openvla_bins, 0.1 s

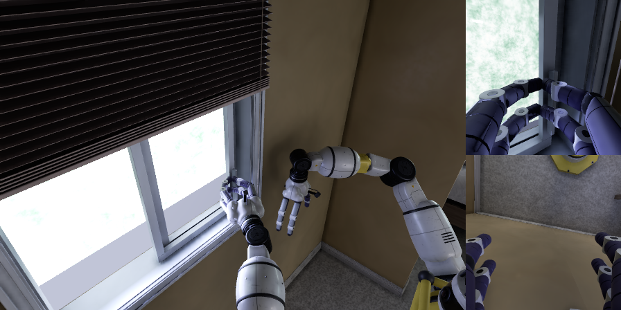R 315 310 1499, 2 85 53, -53 46 -71, 202, tips 29 -117 235, 29 116 235, -29 116 235, -29 -116 235. L 0 136 1300, -28 -51 81, 96 -17 22, 0, tips 29 7 233, 29 -12 235, -29 -15 235, -29 4 230. Camera 2170, -2 -84 -54

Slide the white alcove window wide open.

128 128 128 128 127 128 255 128 128 128 128 128 128 128 128 128 128 128 128 130 137 114 128 126 127 154 128 166 128 128 85 129 128 90 131 128 170 129
